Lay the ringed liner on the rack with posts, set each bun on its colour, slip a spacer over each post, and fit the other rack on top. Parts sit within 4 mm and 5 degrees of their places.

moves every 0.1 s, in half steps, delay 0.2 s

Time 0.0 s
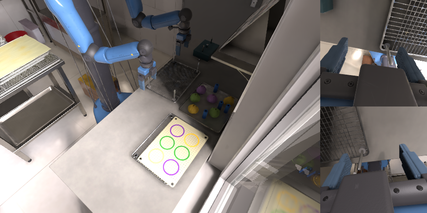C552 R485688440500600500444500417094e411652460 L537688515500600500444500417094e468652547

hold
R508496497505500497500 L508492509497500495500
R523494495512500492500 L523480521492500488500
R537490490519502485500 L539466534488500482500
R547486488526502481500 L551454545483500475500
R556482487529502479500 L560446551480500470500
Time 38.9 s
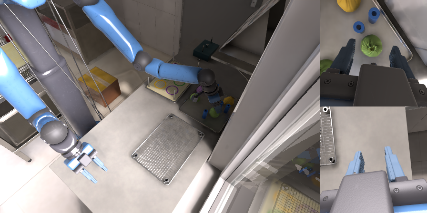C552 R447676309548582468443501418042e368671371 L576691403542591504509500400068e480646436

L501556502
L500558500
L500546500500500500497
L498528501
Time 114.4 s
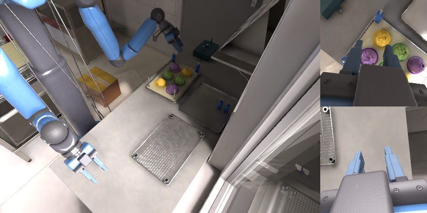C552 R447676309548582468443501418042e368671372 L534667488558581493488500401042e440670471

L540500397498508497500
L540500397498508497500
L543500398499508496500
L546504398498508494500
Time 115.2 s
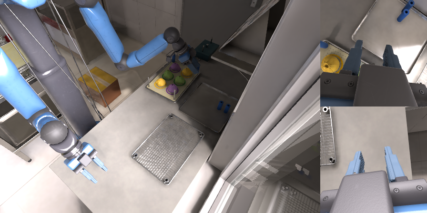C552 R447676309548582468443501418042e368671371 L553668443562577486477500403042e450667462

L567544427
L570552435
L571558444
L571560448
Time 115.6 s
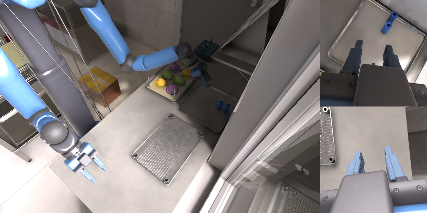C552 R447676309548582468443501418042e368671371 L567676425562577485476500403042e459664455

L567556453
L553544465
L535530477
L518514491
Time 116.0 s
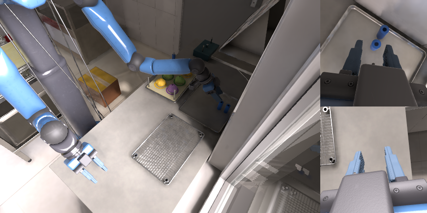C552 R447676309548582468443501418042e368671371 L582689414562577485476500403042e470657449

hold
hold
hold
hold
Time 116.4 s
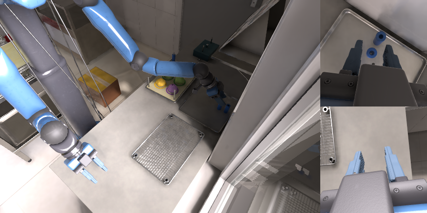C552 R447676309548582468443501418042e368671371 L586692411562577485476500403042e474654447

hold
L503502501
hold
hold
hold
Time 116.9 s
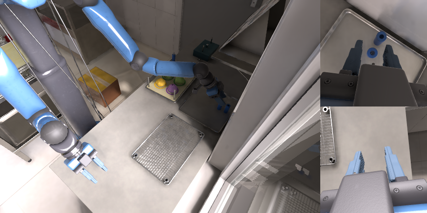C552 R447676309548582468443501418042e368671371 L586692411562577485476500403042e474654447

L497518499500502500500
L494534499
L496534501
L497526499
